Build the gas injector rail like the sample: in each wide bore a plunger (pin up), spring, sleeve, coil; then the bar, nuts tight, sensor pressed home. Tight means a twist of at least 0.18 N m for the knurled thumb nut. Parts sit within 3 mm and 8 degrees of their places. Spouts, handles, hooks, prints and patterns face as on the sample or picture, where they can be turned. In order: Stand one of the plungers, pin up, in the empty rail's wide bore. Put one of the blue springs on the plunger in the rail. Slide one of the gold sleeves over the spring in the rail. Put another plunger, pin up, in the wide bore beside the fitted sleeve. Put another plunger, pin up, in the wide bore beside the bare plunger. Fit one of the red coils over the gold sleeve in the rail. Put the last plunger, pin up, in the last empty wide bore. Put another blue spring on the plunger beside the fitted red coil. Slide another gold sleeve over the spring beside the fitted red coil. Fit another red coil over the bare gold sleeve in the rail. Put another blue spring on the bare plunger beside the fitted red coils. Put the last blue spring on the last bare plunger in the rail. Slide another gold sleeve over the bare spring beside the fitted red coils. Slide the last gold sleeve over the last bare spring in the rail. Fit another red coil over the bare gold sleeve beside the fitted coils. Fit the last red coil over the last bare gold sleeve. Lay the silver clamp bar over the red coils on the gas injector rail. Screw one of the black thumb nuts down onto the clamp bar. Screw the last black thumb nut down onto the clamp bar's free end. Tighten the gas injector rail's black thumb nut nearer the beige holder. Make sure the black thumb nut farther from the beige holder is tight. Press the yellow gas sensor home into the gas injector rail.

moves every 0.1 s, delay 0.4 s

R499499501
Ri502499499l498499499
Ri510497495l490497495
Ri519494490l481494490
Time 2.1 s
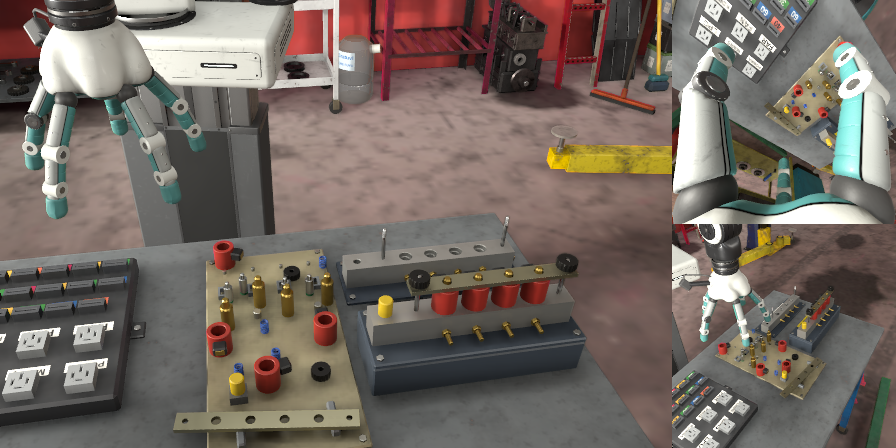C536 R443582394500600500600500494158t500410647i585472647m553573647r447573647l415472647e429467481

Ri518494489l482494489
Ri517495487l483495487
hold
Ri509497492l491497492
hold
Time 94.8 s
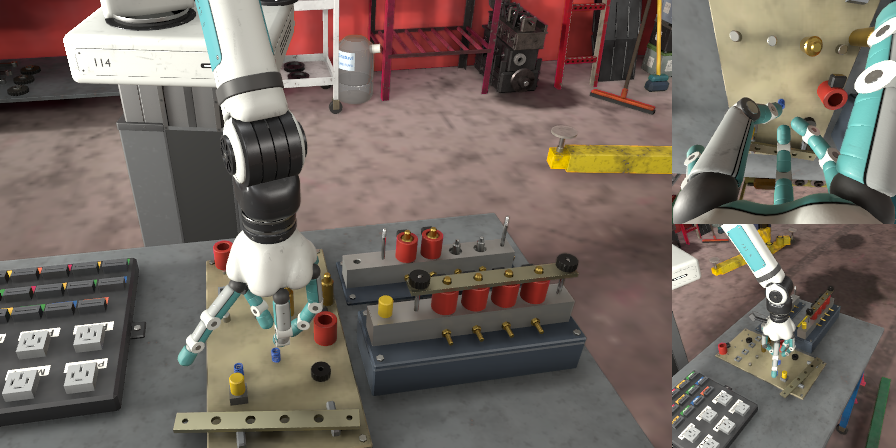C536 R482639389500600500579500439019t500483647i613463629m510514647r490514647l388464629e454495446

hold
R499500501
R499504501
R499509501
R499511501
R499510501500500500500
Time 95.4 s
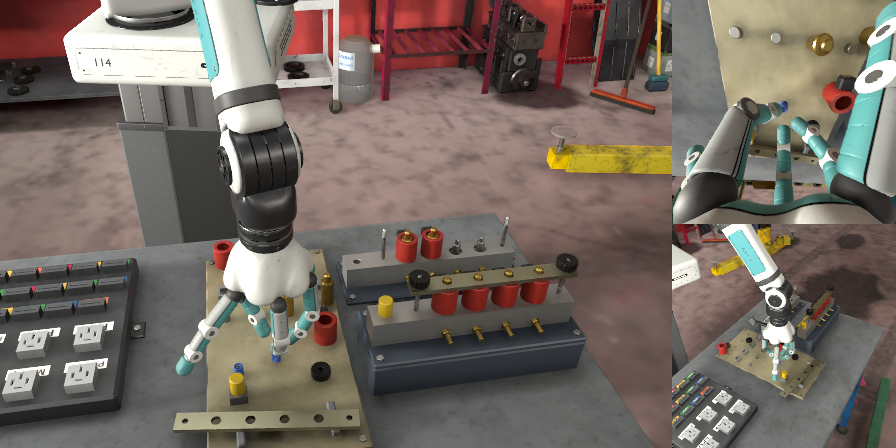C536 R482641389500600500580500439019t500483647i613463629m510514647r490514647l388464629e454497445

R499508501
R499507501t500503500m498498500r502498500
R499505501t500506500m497495500r504495500
R499503501m496495499r504495499
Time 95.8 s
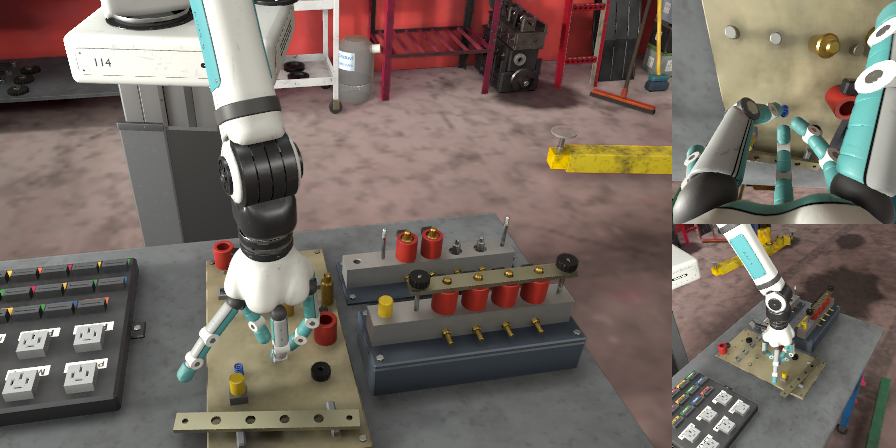C536 R482644389500600500580500439019t500483647i613463629m510514647r490514647l388464629e455499443

Rt500506499m496495499r504494499
Rt500501499m499499499r503496499
Rt500504497i498500502m498497498r502497498l501500501
Rt500506497i495502505m497496497r503496497l504501504
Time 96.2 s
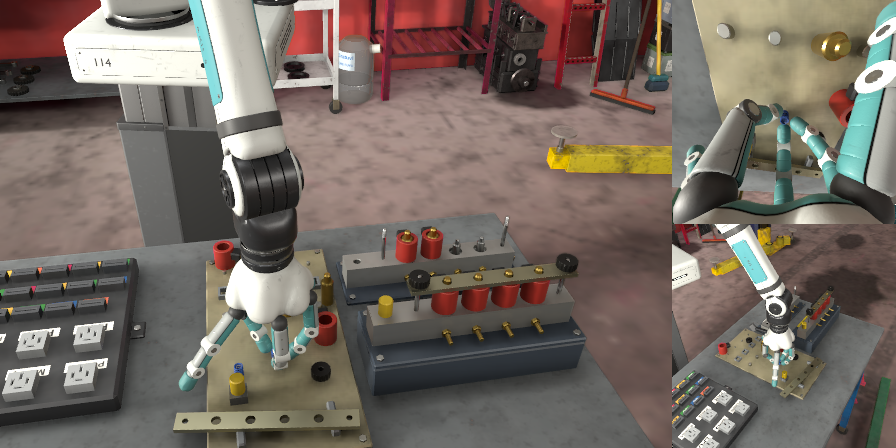C536 R482647388500600500580500439016t500484647i613463629m510513647r490513647l388464629e456502442

Rt500505497i494502505m498497498r502498497l505502504
R499496501t500504498r502498498l506502505
R500492501i498501502l506502505
R500482502i495501503
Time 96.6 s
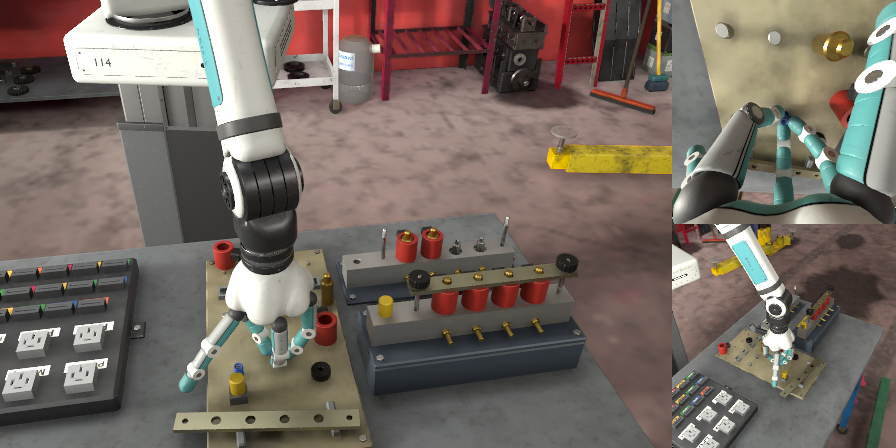C536 R482648388500600500580500439009t500487647i613463629m508510647r493509648l388464629e456502442

R501471503500501500500i496501503l504501503
R508462507500503500500
R517458513500505500500i498501501
R529457522500508500500
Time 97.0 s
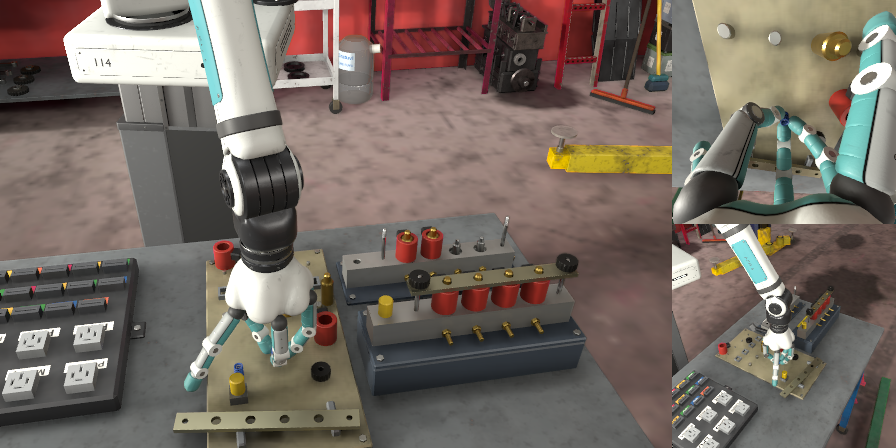C536 R482647388500600500580500439008t500488647i607465634m508510647r493509647l394466635e456501442

R540460530500512500500
R546469534501514500500t500505498i499500501r502497498l502501501
R547479535501514500500i498501502m497496498r502496498l503501502
R548489535501514500500i497501502l503501502
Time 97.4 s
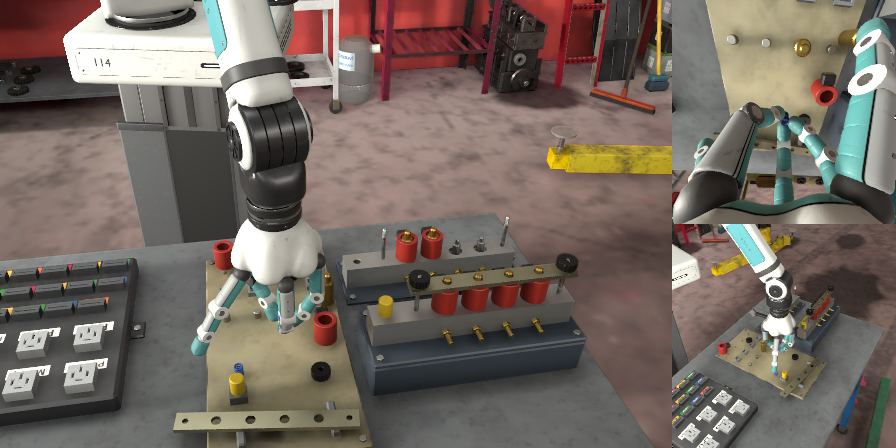C536 R486632391500600500577500436008t500488647i603466637m508510647r493509647l398467638e455492450

R548496536500515500500t500505497
R548499536500515499500l502501501
R548499535500514499500
R547500535501514499500
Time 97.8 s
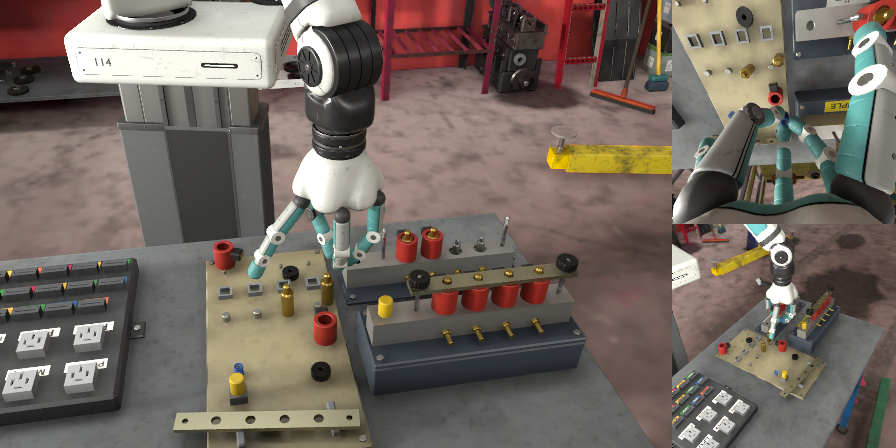C536 R502620403500600500565500424008t500488647i601467638m508510647r493509647l399467638e460484462

R546502535501514499500
R542509531500513499500
R535517526500511500500
R522524518500507500500
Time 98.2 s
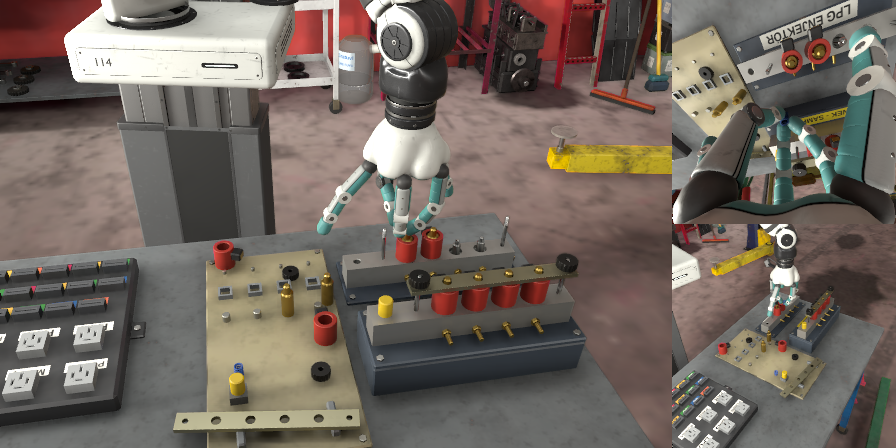C536 R525618420499600500545500411008t500488647i598468640m507510647r493509647l402468640e469486469

R510526509500503499500
R503520503
R500511501i499500501r503497498
hold
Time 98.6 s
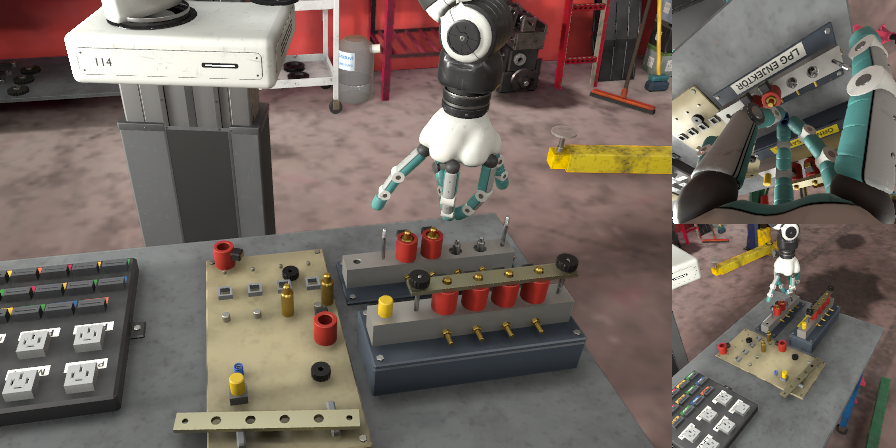C536 R543623433499600500527500404008t500488647i598468640m507510647r493509647l402468640e479491473

hold
R498499501
hold
hold
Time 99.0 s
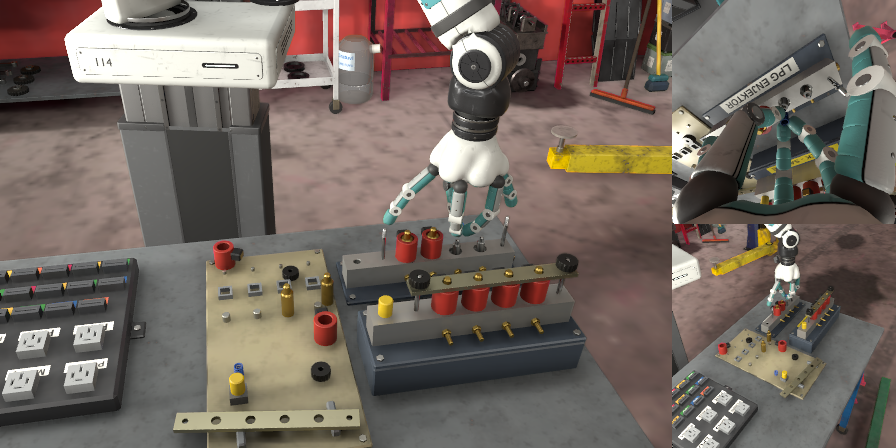C536 R547631436500600500525500403008t500488647i598468640m507510647r493509647l402468640e484496472

R499501501
R499503501
R499504501
R499504501t500503499m498496498r502498499
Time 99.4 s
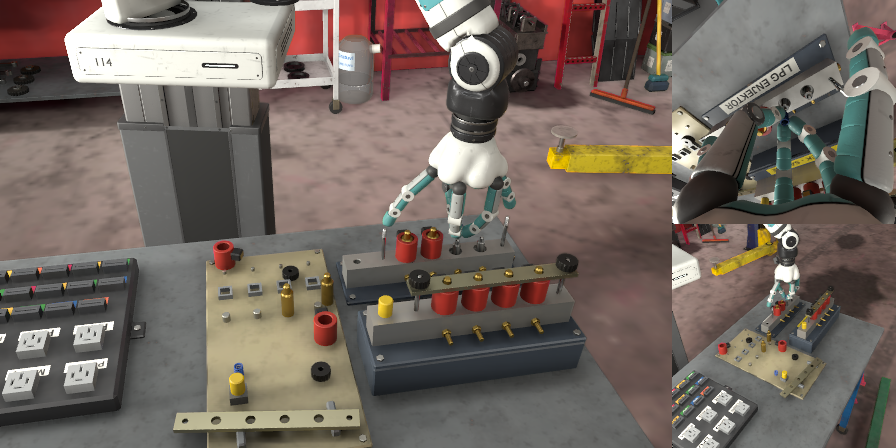C536 R546632436500600500525500403008t500488647i598468641m507510647r493510647l402468640e484496472

R499505501t500501499m499499499r501499499
R499506501t500500499m500501500r500501500
R499504501t500500499
Rt500499500m501501500r499501500
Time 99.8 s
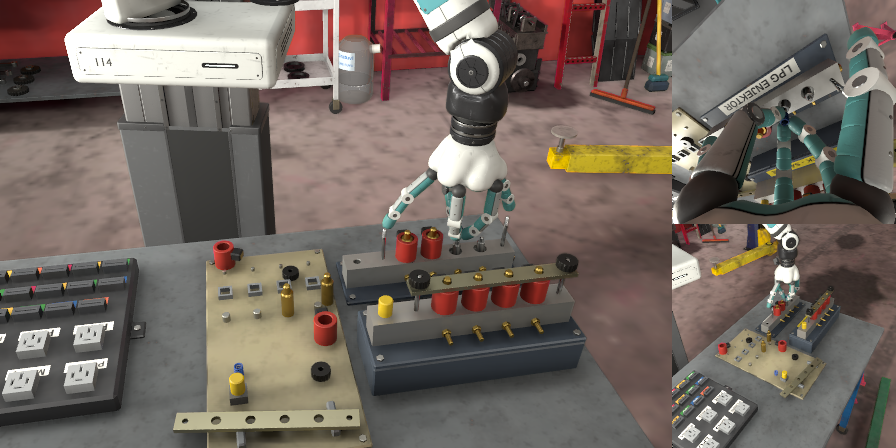C536 R546633436500600500525500403008t500488647i598468641m507510647r493510647l402468640e484497472

hold
Rt500497500m502502500r498502500
Rt500496500m502503500r498503500
Ri506498496r498503500l494498496
